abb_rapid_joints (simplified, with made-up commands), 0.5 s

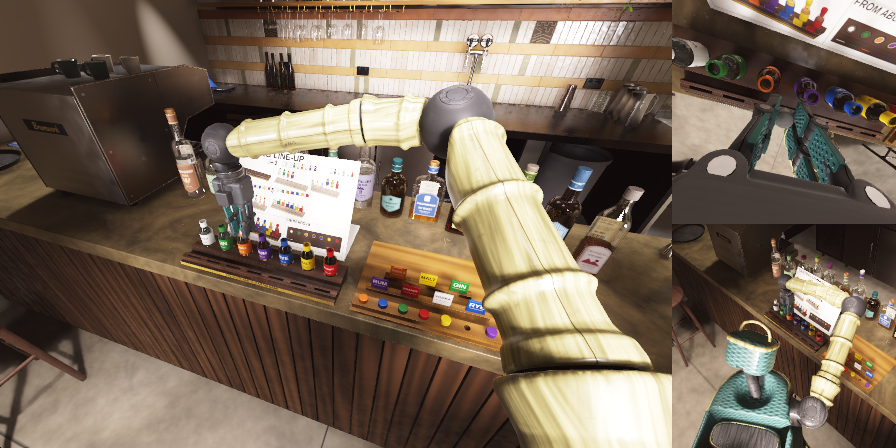R joints 111 17 68 84 113 79 -85, 803 49 150, -2 -1 -100, -57 -82 2, 21. Torso joints 672. Base. Head -16 36. Camera 135 -24 616, 78 -22 -59, -27 -96 0
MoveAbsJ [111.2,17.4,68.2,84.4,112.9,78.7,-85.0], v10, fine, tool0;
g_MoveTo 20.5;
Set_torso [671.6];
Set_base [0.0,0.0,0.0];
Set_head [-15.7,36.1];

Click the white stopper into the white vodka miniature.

MoveAbsJ [106.9,3.2,70.1,59.8,114.4,83.5,-93.4], v300, fine, tool0;
g_MoveTo 12.4;
Set_base [0.2,0.0,0.0];
